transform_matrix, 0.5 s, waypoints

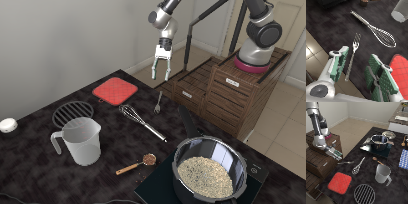R 8 -542 121, 35 -55 -75, -84 -54 1, 48. Camera 549 -1190 704, -50 56 -66, 73 69 2
matrix: 0.412 -0.841 0.351 0.008 -0.632 -0.542 -0.555 -0.542 0.657 0.007 -0.754 0.121; gripper: 0.048

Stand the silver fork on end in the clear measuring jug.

matrix: 0.415 -0.839 0.352 0.029 -0.631 -0.544 -0.553 -0.564 0.656 0.007 -0.755 0.038
